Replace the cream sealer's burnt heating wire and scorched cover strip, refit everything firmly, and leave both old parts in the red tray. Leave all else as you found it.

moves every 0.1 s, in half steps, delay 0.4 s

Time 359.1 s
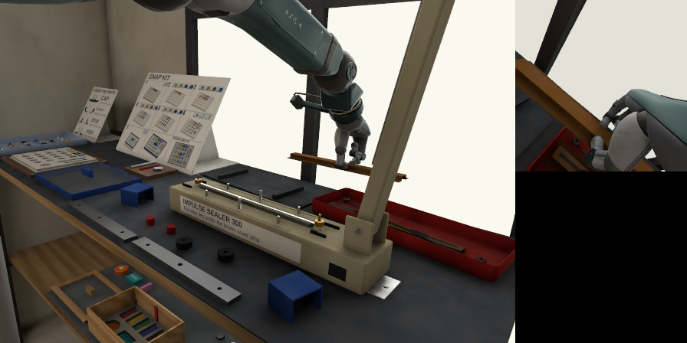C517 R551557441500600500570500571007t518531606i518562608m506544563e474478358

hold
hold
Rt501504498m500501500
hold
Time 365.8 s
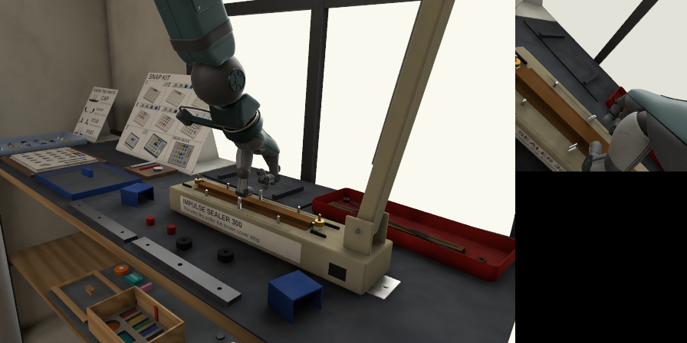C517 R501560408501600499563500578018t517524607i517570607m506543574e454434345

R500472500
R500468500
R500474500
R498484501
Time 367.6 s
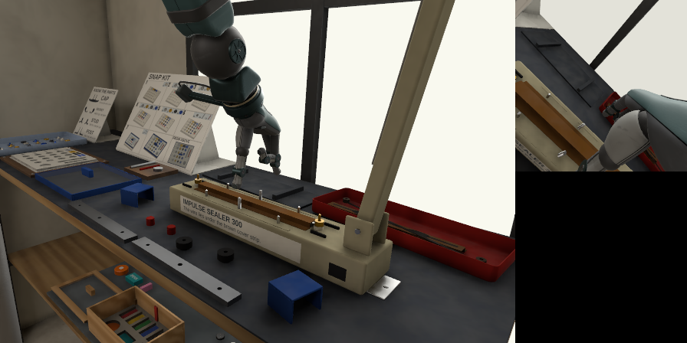C517 R501551408501600499562500578068t516490624i515603624m506543574e450430341

R484484498500498500500t500511501i500488501
R460484497500494500500t500512500i500489500
R434494497500490500500t500510499i500491499
R418502498500488500500t500512500i500489500
R408504497499486503500t500513500i500489500
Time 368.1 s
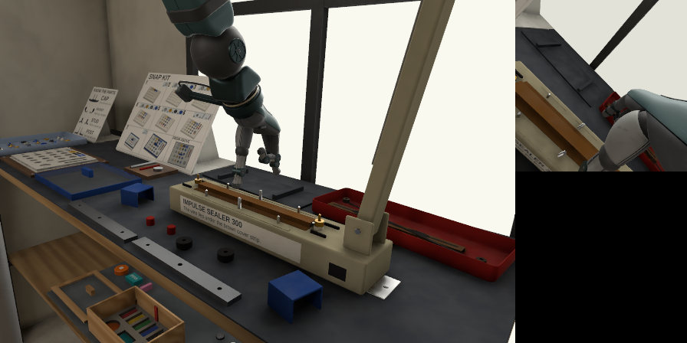C517 R501550408501600500562500578063t515493624i515599626m506543574e450429341

R404504498499484503500t500512500i500488500
R404504498501482502500t500510500i500488500
R408516497501484502500t500509500i500495500
R416534499501484502500t500507500i500495500
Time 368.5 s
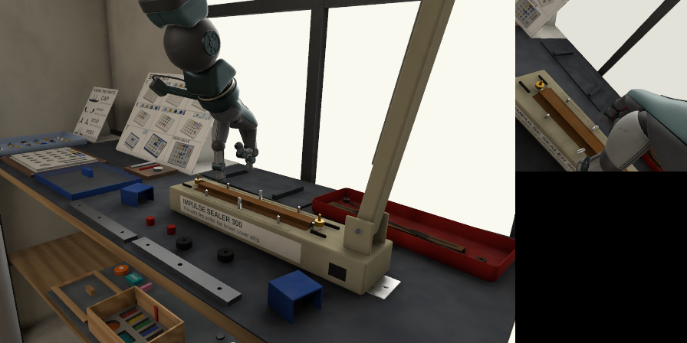C517 R489549408501600500557499582040t515508624i515584625m506543574e444425339

R441554500499488503500t500501499i500495499
R471568502t500499500i500498500
R489564502t500501500i500498500
R495548503t500499500i500501500
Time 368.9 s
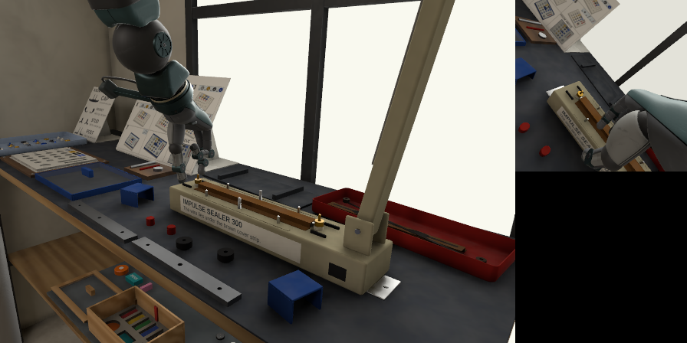C517 R470550407501600500547499588021t515521624i515571626m506543574e437423339

R497526502t500502500i500497500
Rt500501500i499500500
Rt500503500i500497500
Rt500501500i500501500
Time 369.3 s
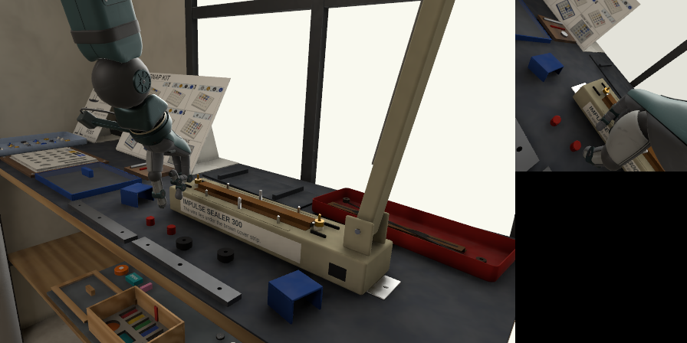C517 R462563407500600500543500590018t515523624i515569625m506543574e439429348

R500500500
R501512497
R500526496
R501534497
R501536497
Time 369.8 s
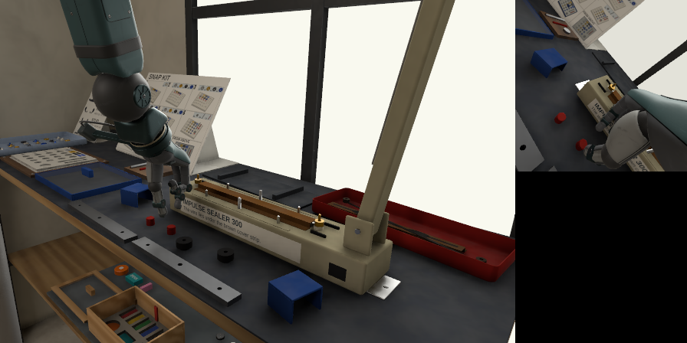C517 R462566407500600500543500590015t515525624i515567625m506543574e439431350

R501532497
R499526498
R500516500
hold
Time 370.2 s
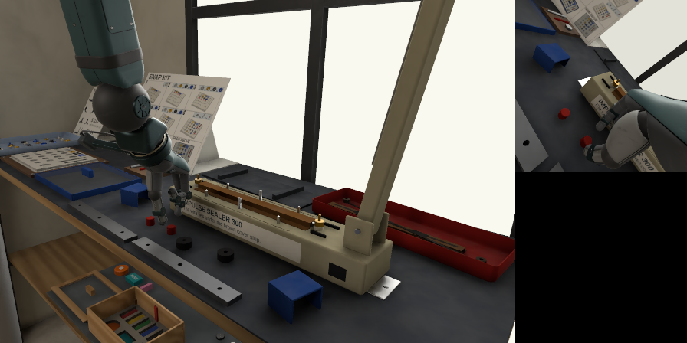C517 R462571406500600500543500590016t515525624i515568625m506543574e441434353

hold
Rt500501500i500498500
Rt500504500i500495500
hold
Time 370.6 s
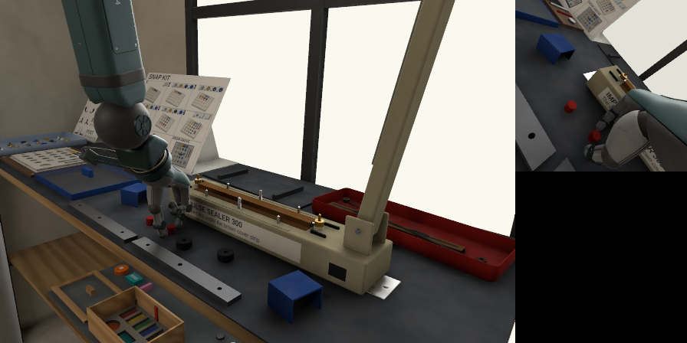C517 R462576406500600500543500590016t515525624i515568625m506543574e443439357

R500500500500500500500t500504500i500495500
Rt500504500i500494500
hold
Rt500503500i501494500
Rt500504500i501494500
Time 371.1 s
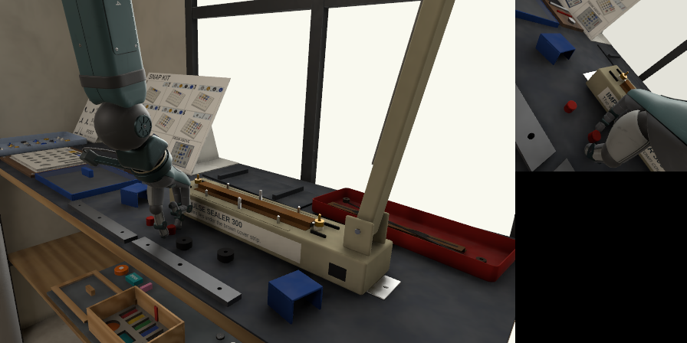C517 R462576406500600500543500590011t515528624i515565626m506543574e443439357

Rt499500500i501497499
Rt500506498i501493497m500500499
Rt501511496i502488495m500500497
Rt502515495i502487495
